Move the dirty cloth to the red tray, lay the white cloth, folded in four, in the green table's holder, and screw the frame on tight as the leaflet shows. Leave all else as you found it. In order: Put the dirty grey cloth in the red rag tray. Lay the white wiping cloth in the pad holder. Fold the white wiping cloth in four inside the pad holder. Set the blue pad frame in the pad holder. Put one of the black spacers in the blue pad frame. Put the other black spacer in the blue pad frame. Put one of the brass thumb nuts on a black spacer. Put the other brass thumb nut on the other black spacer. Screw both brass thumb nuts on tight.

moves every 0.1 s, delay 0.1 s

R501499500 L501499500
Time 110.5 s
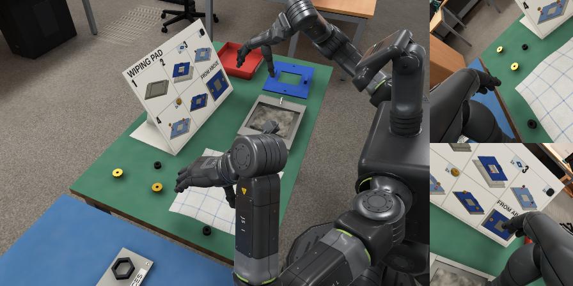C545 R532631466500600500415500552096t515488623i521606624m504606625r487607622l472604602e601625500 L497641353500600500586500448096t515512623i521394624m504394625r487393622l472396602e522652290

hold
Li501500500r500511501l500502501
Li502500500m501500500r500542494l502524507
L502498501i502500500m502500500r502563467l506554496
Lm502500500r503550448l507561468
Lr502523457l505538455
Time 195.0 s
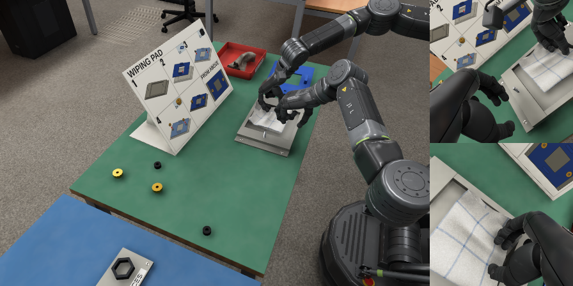C545 R554675472531594486414534539030t515524625i524569625m506568625r490540566l478539559e632600496 L558649423500600500585500448031t515476624i524430625m506430625r490459566l478461560e583612332

R494497505
R494498505m500502500
R494498505
R494496504
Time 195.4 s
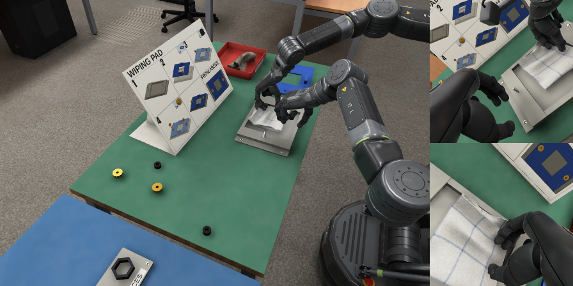C545 R551674474531594486415534539031t515524625i524569625m506569626r490540566l478539559e631601494 L558649423500600500585500448031t515476624i524430625m506430625r490459566l478461560e583612332

R494493505m500499500
R495490506
R496490505
R497491504
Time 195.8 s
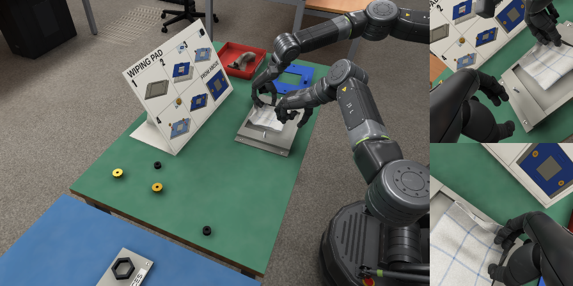C545 R548672476531594486415534539031t515524625i524569625m506569626r490540566l478539559e630602491 L558649423500600500585500448031t515476624i524430625m506430625r490459566l478461560e583612332

R499495502
hold
hold
hold
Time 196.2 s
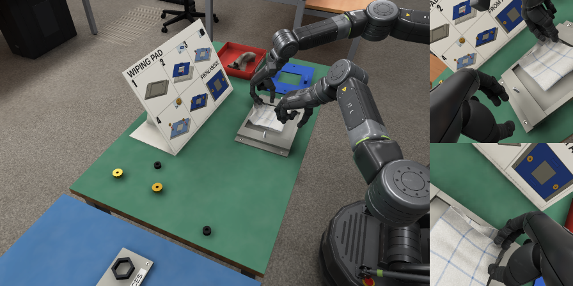C545 R547670477531594486414534539030t515524625i524569625m506569626r490540566l478539559e629602490 L558649423500600500585500448031t515476624i524430625m506430625r490459566l478461560e583612332

hold
hold
R502498501
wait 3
R506494492 L497499491
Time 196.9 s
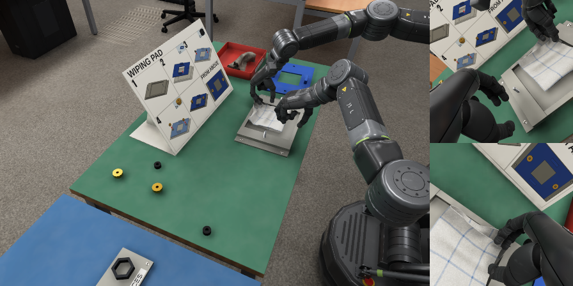C545 R547670477531594486414534539030t515524625i524569625m506569626r490540566l478539559e630601490 L558649423500600500585500448031t515476624i524430625m506430625r490459566l478461560e583612332

R510490483 L492499480
R514492477e502486504 L488498470
R517499473 L486498466
R517503472 L488499471
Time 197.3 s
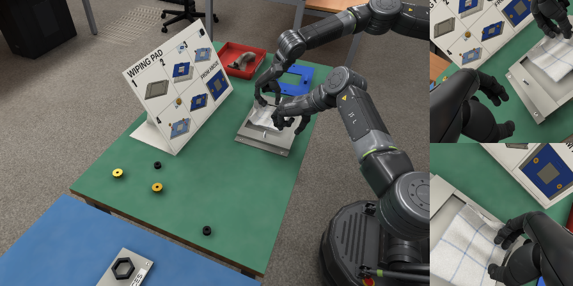C545 R551668469531594486414534539030t515524625i524569625m506569626r490540566l478539559e631597492 L553649414500600500585500448031t515476624i524430625m506430625r490459566l478461560e585612325

R516506475 L491499480
R512510483 L496499490
R508513490
R504512495
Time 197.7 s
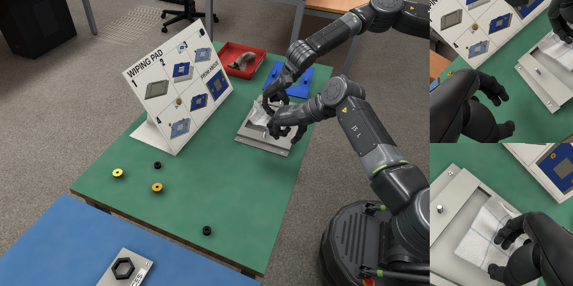C545 R556672460531594486414534539030t515524625i524569625m506569626r490540566l478539559e631596493 L550649406500600500585500448031t515476624i524430625m506430625r490459566l478461560e589611317

R502508499
R501504500
R502501499
R504500496
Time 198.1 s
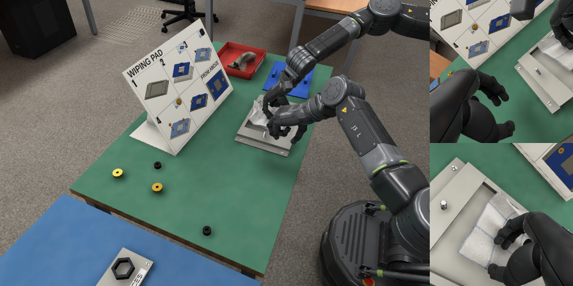C545 R557675459531594486414534539030t515524625i524569625m506569626r490540566l478539559e631598492 L550649406500600500585500448031t515476624i524430625m506430625r490459566l478461560e589611317

R505500495
R506499494
R506499493e499496498
R506500494e499497498
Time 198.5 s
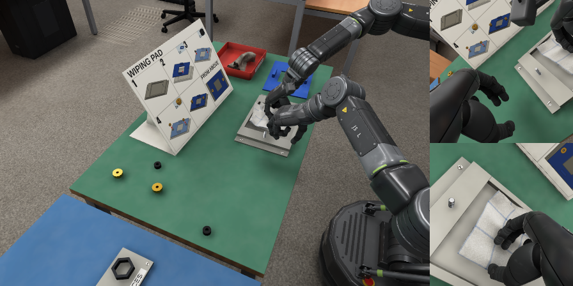C545 R558675456531594486414534539030t515524625i524569625m506569626r490540566l478539559e631598492 L550649406500600500585500448031t515476624i524430625m506430625r490459566l478461560e589611317

R505499495e499498498
R504497497
R502496499
R501491500
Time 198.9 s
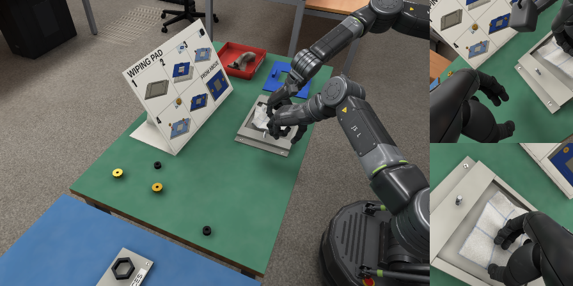C545 R560675454531594486414534539030t515524625i524569625m506569626r490540566l478539559e631596492 L550649406500600500585500448031t515476624i524430625m506430625r490459566l478461560e589611317

R501488500
R501491500
hold
L501499500
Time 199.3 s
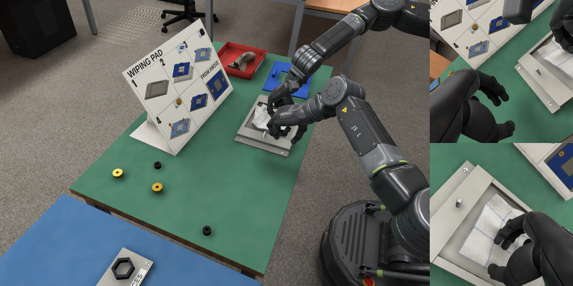C545 R560671454531594486414534539030t515524625i524569625m506569626r490540566l478539559e631594492 L550649406500600500585500448031t515476624i524430625m506430625r490459566l478461560e589611317

hold
R501499501
R501501504
R501504507
R500507507
R501508504
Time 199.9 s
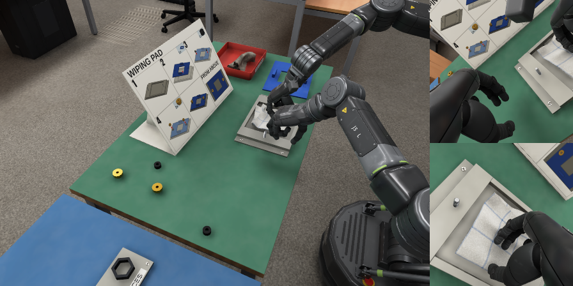C545 R559672455531594486414534539030t515524625i524569625m506569626r490540566l478539559e631595493 L550649406500600500585500448031t515476624i524430625m506430625r490459566l478461560e589611317

R501505501
R502501500
R504500499
R505499499
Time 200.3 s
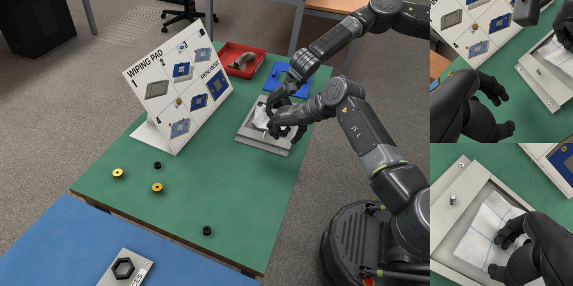C545 R559675456531594486414534539030t515524625i524569625m506569626r490540566l478539559e631597493 L550649406500600500585500448031t515476624i524430625m506430625r490459566l478461560e589611317

R505499499
R504499499
R503497500
R502494500
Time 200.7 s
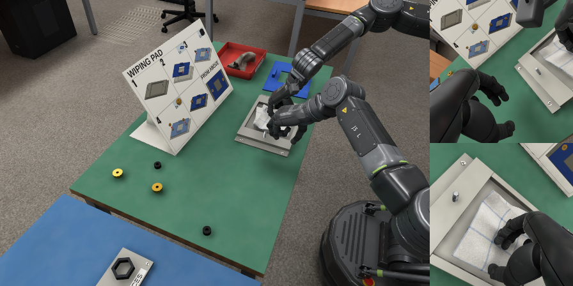C545 R561675456531594486414534539030t515524625i524569625m506569626r490540566l478539559e631596494 L550649406500600500585500448031t515476624i524430625m506430625r490459566l478461560e589611317

R502487501
R504479504
R509474511501499502500e510480513
R515472519502498505500e517474522
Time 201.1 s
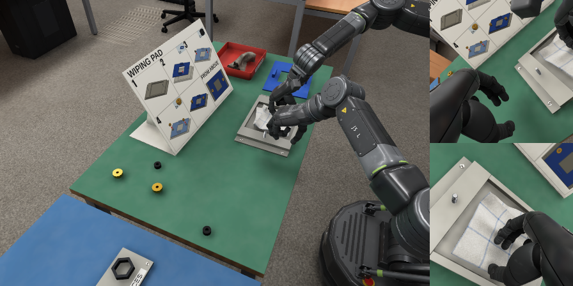C545 R561670456531594486414534539030t515524625i524569625m506569626r490540566l478539559e632593495 L550649406500600500585500448031t515476624i524430625m506430625r490459566l478461560e589611317

R524474528503496508500
R530477535503495511500
R533479538504495512500
R533479537504495511500e544484538
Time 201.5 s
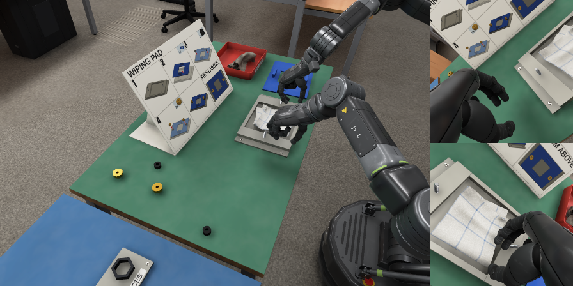C545 R570660467520598492409522535030t515524625i524569625m506569626r490540566l478539559e644583509 L550649406500600500585500448031t515476624i524430625m506430625r490459566l478461560e589611317

R531480535504495510500e544487533
R528483531503495509500e542492528
R522487524502496507500
R515491517502497505500
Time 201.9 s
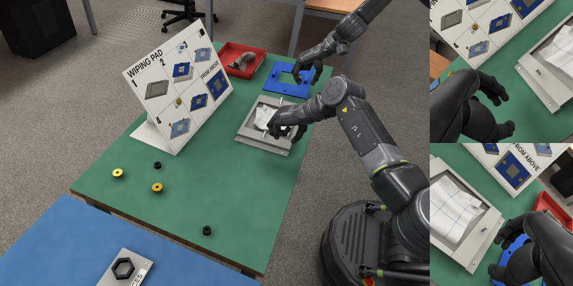C545 R582652483504600498405505529030t515524625i524569625m506569626r490540566l478539559e663577524 L550649406500600500585500448031t515476624i524430625m506430625r490459566l478461560e589611317

R508494509
hold
hold
hold
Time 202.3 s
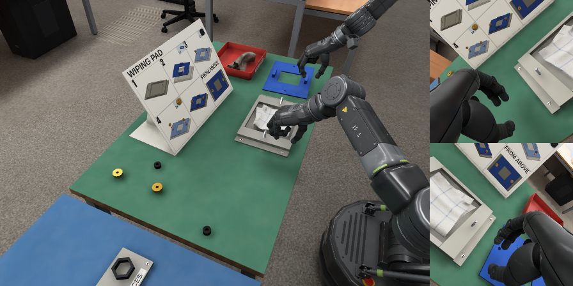C545 R586649487500600500404500527030t515524625i524569625m506569626r490540566l478539559e670577528 L550649406500600500585500448031t515476624i524430625m506430625r490459566l478461560e589611317

hold
R501499500
B502497500
B509489499
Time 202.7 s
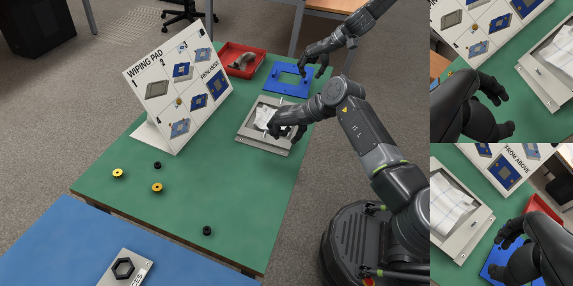C545 R586649487500600500404500527030t515524625i524569625m506569626r490540566l478539559e670577528 L550649406500600500585500448031t515476624i524430625m506430625r490459566l478461560e589611317

B519477499
B528466498
B533459498
B536455498
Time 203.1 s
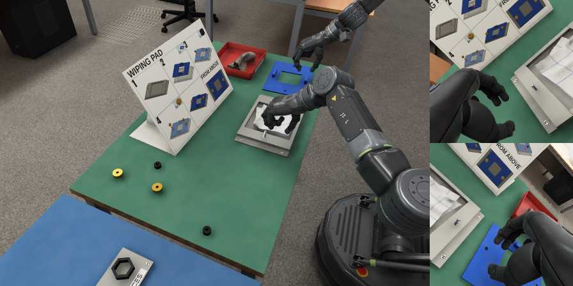C545 R583649501500600500404500527030t515524625i524569625m506569626r490540566l478539559e668577539 L546649420500600500585500447031t515476624i524430625m506430625r490459566l478461560e586611328

B536456498
B532461498
B525469498
B516480499
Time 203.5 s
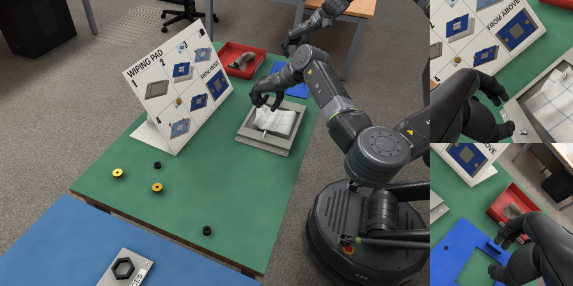C545 R577650525500600499404501528030t515524625i524569625m506569626r490540566l478539559e662577562 L540650444500600499585499447031t515476624i524430625m506430625r490459566l478461560e579611351

B507492500
hold
hold
hold
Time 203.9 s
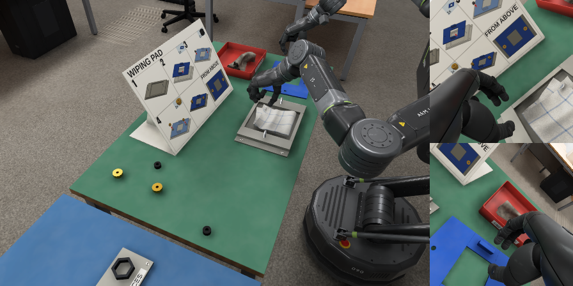C545 R576649528500600500404500528030t515524625i524569625m506569626r490540566l478539559e660577568 L539649447500600500585500447031t515476624i524430625m506430625r490459566l478461560e577611358

hold
hold
hold
hold
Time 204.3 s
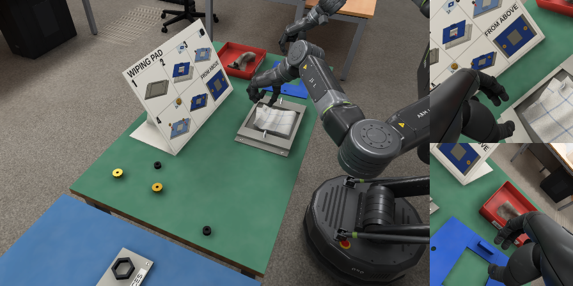C545 R576649529500600500404500528030t515524625i524569625m506569626r490540566l478539559e660577568 L539650448500600500585500447031t515476624i524430625m506430625r490459566l478461560e577611358

hold
hold
R499501501t500498500i500502500m500503500 L508501509500499500500t500503500i500497500m500497500
R497503503t500492500i500508500m500508500 L516502520t500509500i500491500m500492500
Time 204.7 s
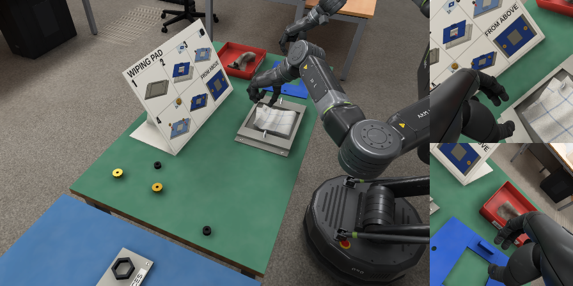C545 R576649529500600500404500528030t515524625i524569625m506569626r490540566l478539559e660577568 L539649448500600500585500447031t515476624i524430625m506430625r490459566l478461560e577611358

R496506504500501500500t500492500i500508500m500509500 L525504532500498500500t500508500
R495507504i500506500 L531506541500497500500
R494508505500502500500 L536507547500496500500e484507548
R492509506 L538507550500496500500e486506555
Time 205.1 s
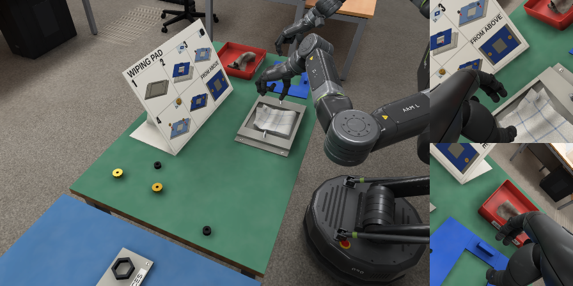C545 R573652530500600500404500529047t515516625i524578625m506578626r490540566l478539559e659579568 L550652463501600500587500450047t515484624i524422625m506422625r490459566l478461560e573614369

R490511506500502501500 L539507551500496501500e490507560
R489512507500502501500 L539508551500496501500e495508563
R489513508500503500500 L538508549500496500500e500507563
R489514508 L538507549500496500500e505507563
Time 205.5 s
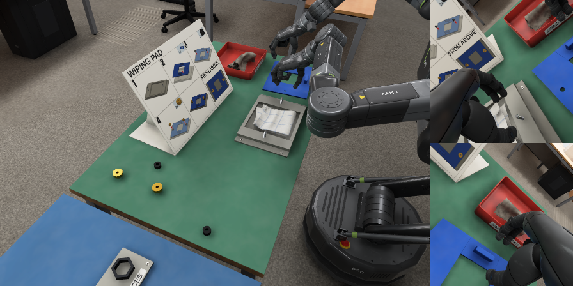C545 R569658533500600500405500532047t515516625i524578625m506579626r490540566l478539559e655581567 L566656485500600500590500455048t515485624i524422625m506422625r490459566l478461560e568617394

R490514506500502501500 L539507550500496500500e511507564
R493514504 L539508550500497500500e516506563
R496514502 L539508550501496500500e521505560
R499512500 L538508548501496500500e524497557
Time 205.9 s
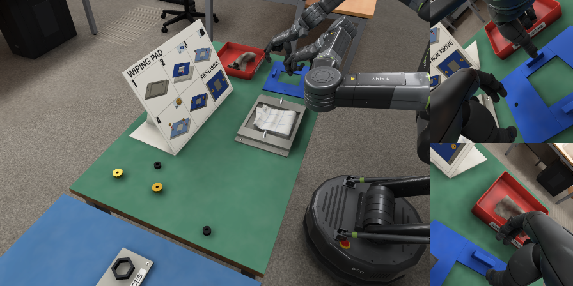C545 R565664536500600499406500534047t515516625i524578625m506579626r490540566l478539559e652585566 L583660507500600500592500461048t515485624i524422625m506422625r490459566l478461560e573620422

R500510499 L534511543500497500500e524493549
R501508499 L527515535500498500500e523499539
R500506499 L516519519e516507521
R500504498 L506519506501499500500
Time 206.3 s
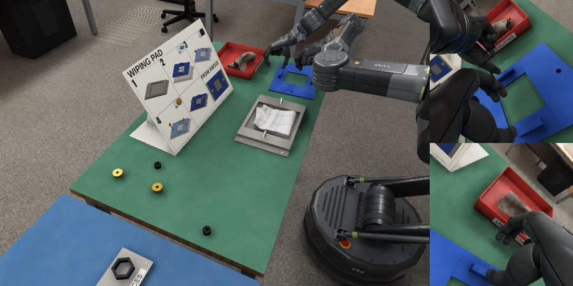C545 R565669537500600500406500534047t515516625i524578625m506579626r490540566l478539559e650588566 L596666524500600499594500465048t515485624i524422625m506422625r490459566l478461560e583619443

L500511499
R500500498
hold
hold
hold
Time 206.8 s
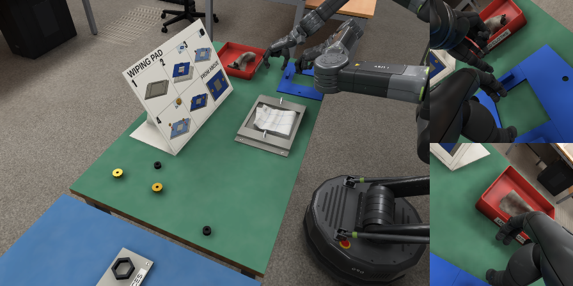C545 R564670536500600500406500534047t515516625i524578625m506579626r490540566l478539559e650589566 L596670525500600500594500466048t515485624i524422625m506422625r490459566l478461560e585622445

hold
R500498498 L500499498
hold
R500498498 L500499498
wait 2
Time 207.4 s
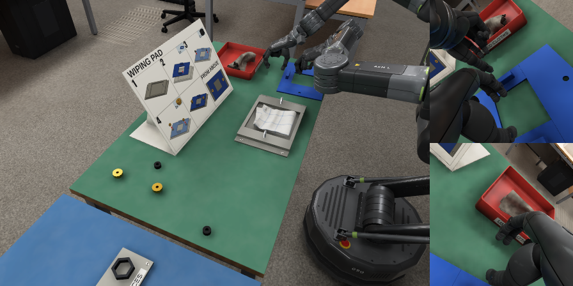C545 R564670536500600500406500534047t515516625i524578625m506579626r490540566l478539559e650589566 L596670524500600500594500465048t515485624i524422625m506422625r490459566l478461560e585622444

hold
R508499497 L508498497
R517499496 L517498496
R526498495501501500500 L526499495
R530498494e516497509 L530499494500501500500
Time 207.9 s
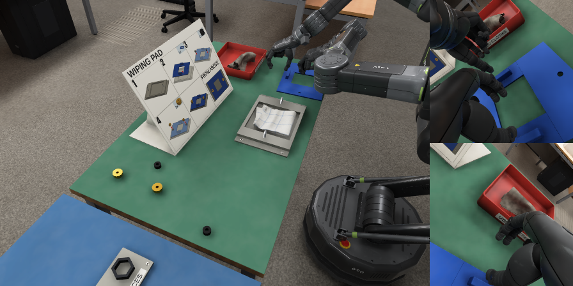C545 R569670535499600500406500535047t515516625i524578625m506579626r490540566l478539559e652589567 L601670524500600500594500465048t515485624i524422625m506422625r490459566l478461560e586622445

R526499494e513497507 L525499494
R518500496 L517499495
R509500497 L509499497
L503499498
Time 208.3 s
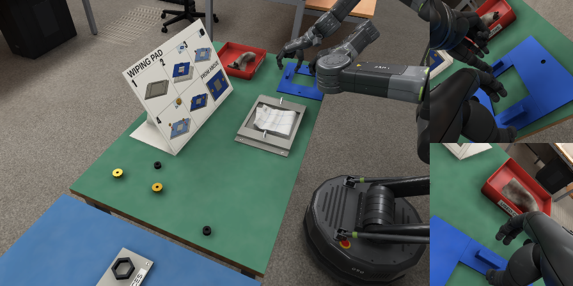C545 R579670534499600500406499535047t515516625i524578625m506579626r490540566l478539559e658588570 L610670522500600500594500465048t515485624i524422625m506422625r490459566l478461560e588624448

hold
hold
R500502499t500505500i500497500m500497500 L500502499t500497500i500503500m500502500
R500506499t500507500i500495500m500494500 L500506499t500495500i500505500m500504500
R500508499t500507500i500495500 L499508499t500495500i500505500e501501500
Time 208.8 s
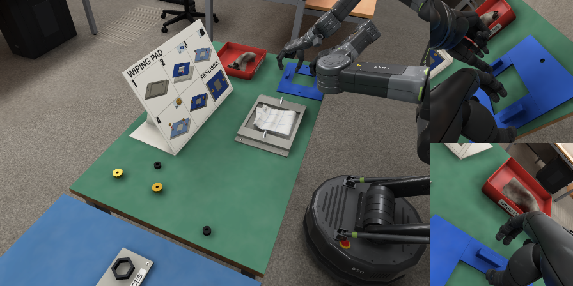C545 R579670533500600500406499535046t515517625i524578625m506578626r490540566l478539559e658589570 L611671522500600500594500465047t515484624i524422625m506422625r490459566l478461560e589625448

R499508499t500505500i500495500m500494500 L499508499t500495500i500505500m500504500
R500508498t500505500i500495500m500494500 L500507499t500496500i500505500m500504500
R501507498t500504500i500495500m500494500 L501508499t500496500i500505500m500504500
R500506499500500500500t500505500i500495500m500494500 L501506499t500496500i500505500m500504501
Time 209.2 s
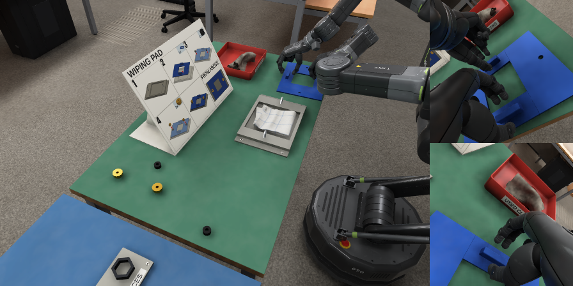C545 R578675533500600500406500535031t515524625i524571625m506570626r490540566l478539559e656591570 L610674522500600500594500465035t515478624i524429625m506428625r490459566l478461560e589626448

R500505499t500505500i500495500m500494500 L501505499t500496500i500505500m500504501
Rt500505500i500495500m500494500 Lt500496500i500505500m500505500
Rt500505500i500495500m500494500 L500500498t500496500i500505500m500506500
R501499499t500505500i500495500m500494500 Lt500496500i500505500m500506500
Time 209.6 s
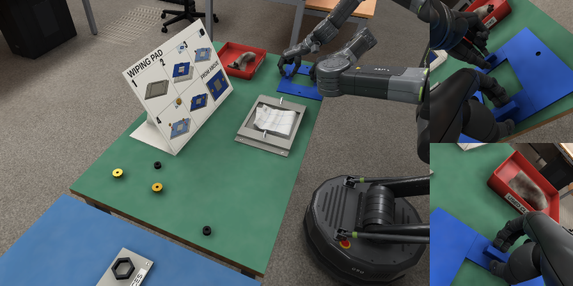C545 R578677533500600500406500535018t515530625i524564625m506562626r490540566l478539559e656593570 L610677522500600500594500465025t515474624i524435625m506433626r490459566l478461560e589627447

Rt500505500i500495500m500494500 L500499499t500495500i500505500m500505500
Rt500501500i500495500m500494500 Lt500496500i500506500m500506500
Ri500494500m500499499 Lt500495500i500506500m500506500
Rt500500499i500494500 Lt500495500i499501500m500506500
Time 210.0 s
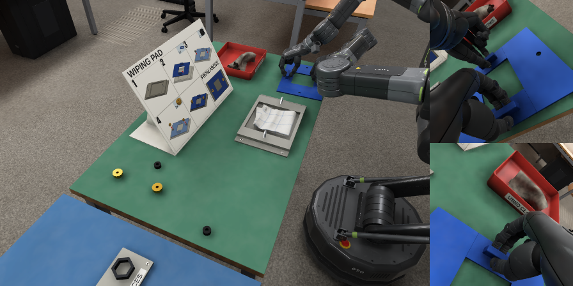C545 R578677533500600500406500535010t515533625i524559626m507557627r490540566l478539559e656593570 L610677522500600500594500465013t515468624i524441626m506440626r490459566l478461560e589627447

Rt500508498i499498499m500495498 Lt500495500m500500499
R501499499t501515496i498496498m499492497r500500498l501500498 Lt500496498i499505498m500503498
Rt502520493i498493496m499489496r500500497 Lt501490496i499509497m499507496r500500498l501499498
Rt502520493i498491496m499489495l501500497 Lt501485494i498512496m499511495r500500497
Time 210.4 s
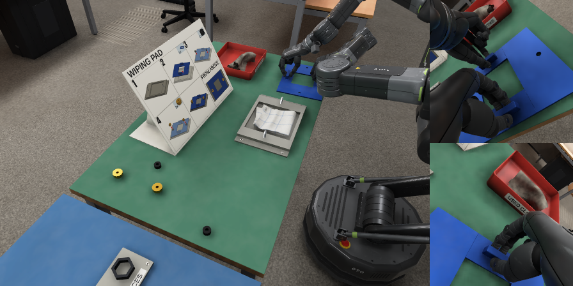C545 R578677533500600500406500535008t515534625i524557626m507557626r490540565l478539559e656593570 L610677522500600500594500465009t515465625i524441626m507441626r490459566l478461560e589627447

Rr500500497 Lt501484494l501499497
R500497499r500500497l501500498 L501497498r500500497
R499488497l500500498 L500488497r500500497l500500498
R498476495r500500497l500500498e501484498 L499476495l500500498
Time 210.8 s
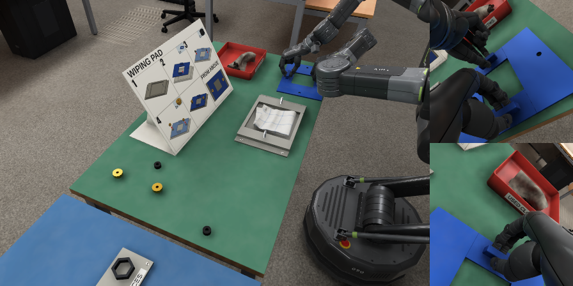C545 R578677533500600500406500535007t515534625i524556625m507556626r490540561l479540555e656593570 L610677522500600500594500465007t515465624i524443626m506443625r490459562l479460556e589627447

R496467493 L497468493r500500497l500500498
R495465489i499492497r500501497l500501498 L495466489e489475496
R489469479 L490470480m500509496r500499497l500499498e482470487
R482477469500501500500 L483478469e477470476
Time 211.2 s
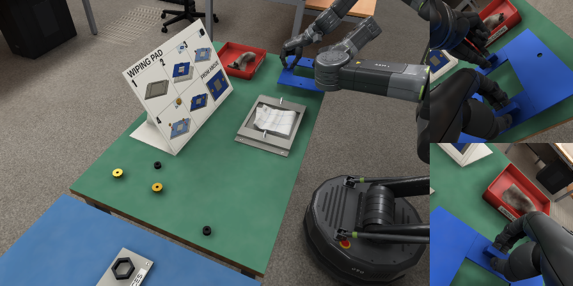C545 R576664530500600500406500535007t515534625i524556625m507556626r490540558l478540553e656586569 L608664518500600500594500465007t515465624i524443626m506443625r490459559l479460554e586621446

R476488461r500501499l500501498 L477489460500501500500e474477465
R474495458500501500500 L475496456r500499498l500499498e475487458
R475499457 L475500455500501500500e478496453
R475499456500501501500r500501499 L475500456500502500500e482498450
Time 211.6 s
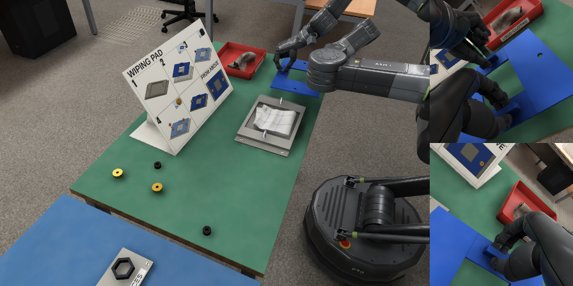C545 R566661514500600500407500536007t515534625i524556625m507556626r490541557l478541551e643583559 L598661501500600501593500464007t515465624i524443626m507443625r490458557l478458552e575611432

R476500457500502501500 L476500456e485498448
R475499456 L475500455499501500500e488498445
R475500457500501500500 L475500455499501500500e492497443
R475499457500501501500 L474500456e496496441
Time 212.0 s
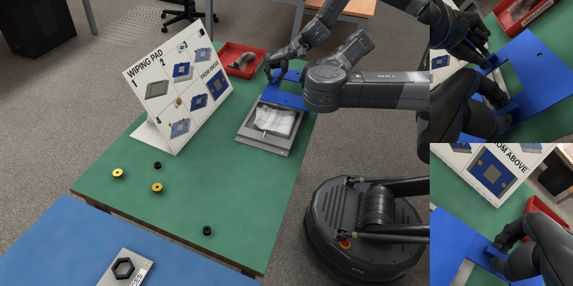C545 R555661495500600500408500538007t515534625i524556625m507556626r490542556l478541551e629584544 L587661482500600500592500462007t515465624i524443626m507443625r490458556l478458551e568610409

R476500458500501501500 L475500456500501500500e501496440
R476499458500501501500e479518459 L475500457500502500500e506501439
R476499458500501501500e481530461 L476500457
R477500460500501501500e484536462 L477500459499501500500
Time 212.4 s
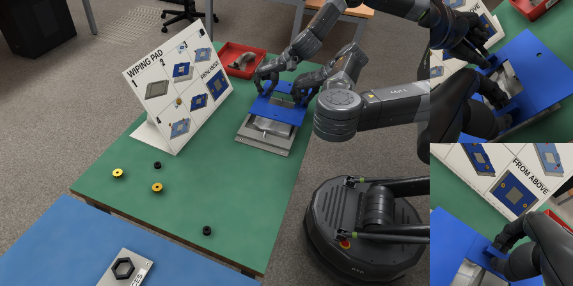C545 R544662477500600500408500540007t515534625i524556625m507556626r490542556l478541551e619589527 L575662463500600500592500460007t515465624i524443626m507443625r490458556l478458551e568609383

R482499469500501501500e489530467 L482499468
R489499480e493521475 L488499478500501500500
R495498491e496511485 L494498489
R499498498
